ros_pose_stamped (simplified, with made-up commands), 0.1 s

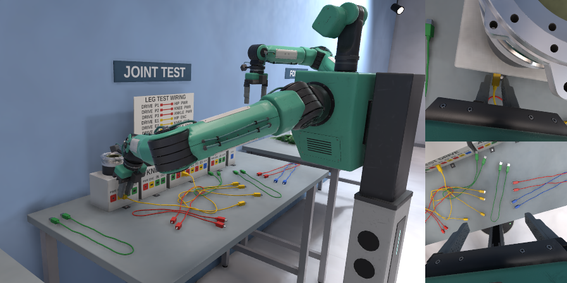R 491 -99 390, 0 0 -100, 0 -100 0, 110. L 607 505 68, 37 6 -93, 13 -99 -1, 22. Camera -418 1121 537, 67 -71 -22, -72 -70 4
right_pose: {position: {x: 0.4910, y: -0.0991, z: 0.3900}, orientation: {x: 1.000, y: 0.000, z: -0.001, w: 0.001}}
right_gripper: {position: 0.1100}
left_pose: {position: {x: 0.6066, y: 0.5047, z: 0.0679}, orientation: {x: -0.980, y: -0.064, z: -0.188, w: 0.016}}
left_gripper: {position: 0.0218}

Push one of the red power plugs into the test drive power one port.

right_pose: {position: {x: 0.4910, y: -0.0993, z: 0.3900}, orientation: {x: 1.000, y: 0.000, z: -0.001, w: 0.000}}
left_pose: {position: {x: 0.5823, y: 0.4989, z: 0.0963}, orientation: {x: -0.981, y: -0.039, z: -0.188, w: 0.011}}
